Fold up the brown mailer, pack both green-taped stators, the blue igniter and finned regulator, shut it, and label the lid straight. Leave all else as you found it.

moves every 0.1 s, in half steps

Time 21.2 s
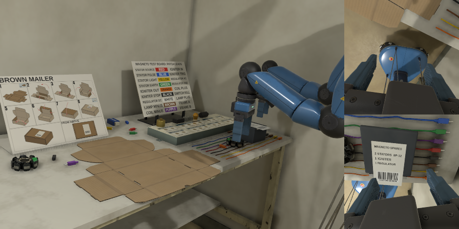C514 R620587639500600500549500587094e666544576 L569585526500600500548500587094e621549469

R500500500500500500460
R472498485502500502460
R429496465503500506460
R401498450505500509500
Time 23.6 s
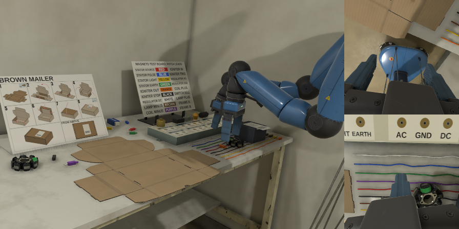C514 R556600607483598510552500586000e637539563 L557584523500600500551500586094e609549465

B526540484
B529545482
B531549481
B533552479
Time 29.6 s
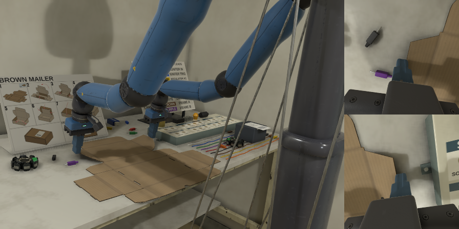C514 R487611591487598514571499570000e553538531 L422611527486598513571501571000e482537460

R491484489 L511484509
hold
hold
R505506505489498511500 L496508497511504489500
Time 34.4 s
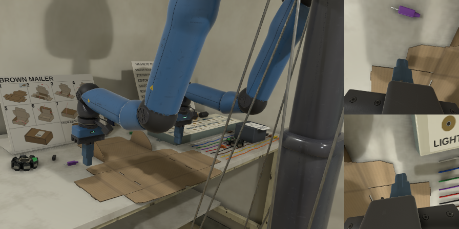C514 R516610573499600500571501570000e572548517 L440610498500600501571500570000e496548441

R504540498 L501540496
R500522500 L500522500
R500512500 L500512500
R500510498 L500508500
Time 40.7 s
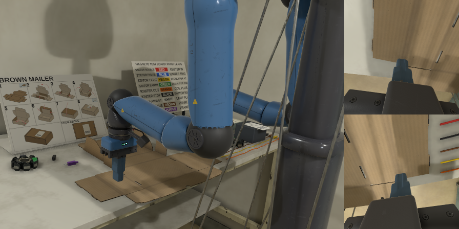C514 R547608541499600500571501570000e602550487 L471608467500600500571499570000e525550411

R554532451 L547532442
R530544470 L530544468
R512538486 L513538488
R502522498 L502522500
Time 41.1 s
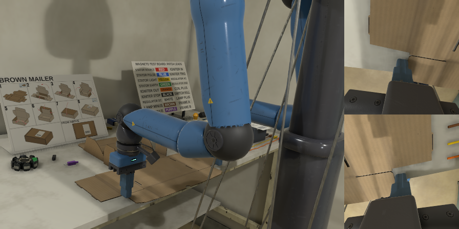C514 R553616535499600500571500570000e610547479 L477616460500600500571500570000e532547403

R498512502 L498514502
R500510500 L500510500
R502510498 L502508498
R500508498 L502508500
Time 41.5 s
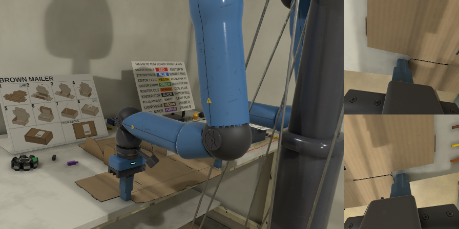C514 R553618535499600500571500570000e609547479 L477618460500600500571500570000e532547403

R496504497 L504506503
R493502495 L505502507
R491500493 L507502509
R491498491 L509500509
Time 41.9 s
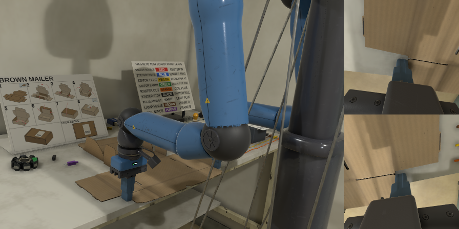C514 R552618534500600501571499570000e610547480 L478618461499600499571501570000e531547403

R493490493 L507490507
R493480493 L507480507
R491472491 L509472509
R489466489 L511466511
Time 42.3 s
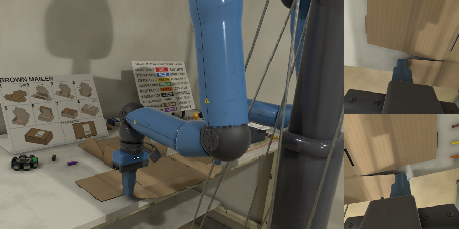C514 R552615534501600501571499570000e611547480 L478615461499600499571502570000e531547402

R486464488 L514464514
R486468486 L516468516
R489484489 L512482513
R493498495
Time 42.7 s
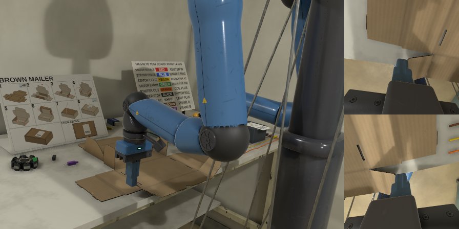C514 R550608532500600501571499570000e612547481 L480608463499600499571501570000e530547401

R496502497
hold
R498504498496500502500 L502506502503500496500
R507510507487500510500 L493512495511500489500
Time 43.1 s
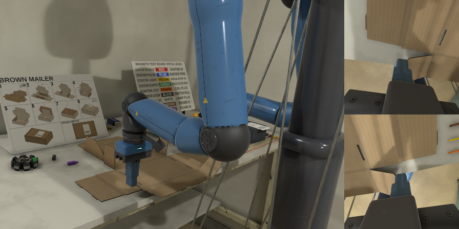C514 R550608532499600499571501570000e611547481 L480608463501600501571499570000e531547401

R514518514480498519500 L486518486520500479500
R516532514479500523500 L486530486523500477500
R511540511479500523500 L489538491524500479500
R502530504479500523500 L496532499522500479500
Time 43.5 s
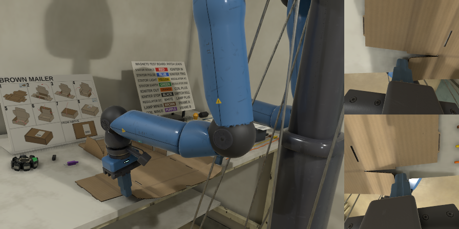C514 R553615535482597482569525568000e604548476 L478615461518597518569475568000e535548409

R494516497482500520500 L502518504518500482500
R491506493486500514500 L507506507514500486500
R493496491489500509500 L509496507511500489500
R493482491493500509500 L509482507507500491500
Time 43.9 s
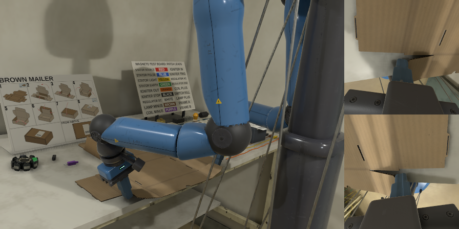C514 R551616534473592473566538565000e599549477 L479616462527592527566462565000e534549413

R490468487493500507500 L513468510505500493500
R481458480 L520456518
R474454473 L527452525
R467456466 L537456534
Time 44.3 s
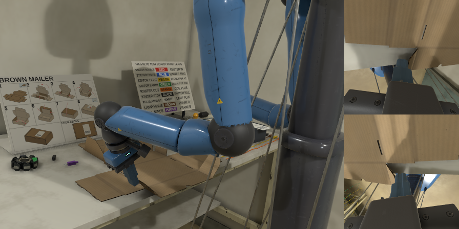C514 R547606529470591471564542564000e601548476 L483606466529591529565459564000e536548411

R460464459502500498500 L541466539498500502500
R454482454505500495500 L546484545497500504500
R451502452505500495500 L551502548495500505500
R458524459505500493500 L544524541493500507500
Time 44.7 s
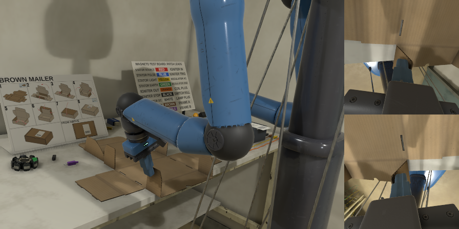C514 R537604519474593474566537566000e610547479 L494604476526593525567464565000e533547403

R466540468509500491500 L532540532493500509500
R473540475511500491500 L526540527491498509500
R477534479511500489500 L521534522489498511500
R484528486513500488500 L514528516488500514500
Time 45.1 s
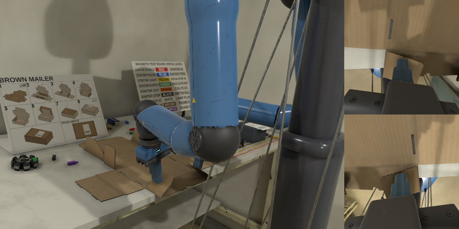C514 R531613514482597482569525568000e612548486 L499613482517597518569475568000e526548400

R491524491513500488500 L509524511487500512500
R495520495511500489500 L507520505489500511500
R496514497509500491500 L504514503493500509500
L502506502497500504500
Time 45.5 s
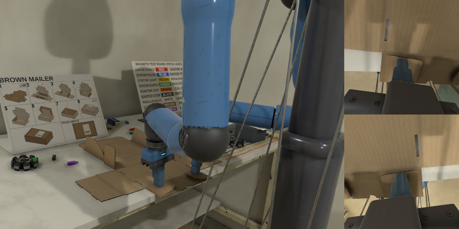C514 R530616513490599490570514570000e611549491 L500616483510599510570486570000e521549402

hold
hold
hold
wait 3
R506484501496502502500 L488468481503502496540
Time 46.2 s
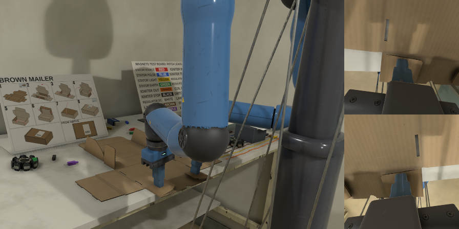C514 R530616513490599490570514570000e611549491 L500616483510599510570486570000e521549402

R515466504493502507500 L470436470507502493540
R519460508 L451436482501500504540
R524464513498500502500 L441454510492500519540
R525470521500500500500 L450478549489500524540
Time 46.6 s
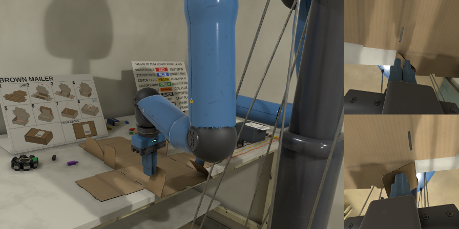C514 R534608514486598487570519569000e614548487 L491604480506599511571488569013e524549403

R527476525503500496500 L468498579489498524540
R533484522509500489500 L500510591492500515540
R540492515512500486500 L527516587497500504540
R545502506514500486500 L538522580500500502537
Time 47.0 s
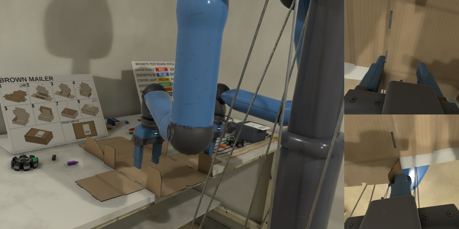C514 R541605519492599492571511569000e616546484 L489606498495600504572500570071e514551419

R546510494514500486500 L537530570
R538514483511500491500 L524542543
R531518476505500495500 L510548517502500498500
R525522473 L502536502
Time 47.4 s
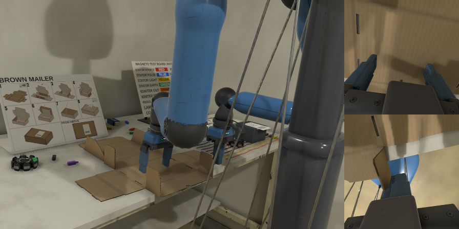C514 R550608516499600500572500570000e624544484 L495615508495600504572501570094e512551427

R522522469 L498518500
R514520470 L500510498
R505516475 L500508500
R495514480 L500508500
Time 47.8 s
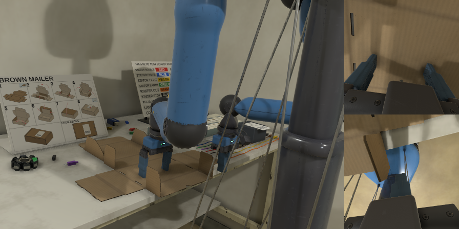C514 R553612510500600501572500570000e629542487 L495618508495600505572500570094e512551427

R488512485 L500512500
R484508488 L500516500
R485504492498500498500 L500520500
R484484500 L500524500
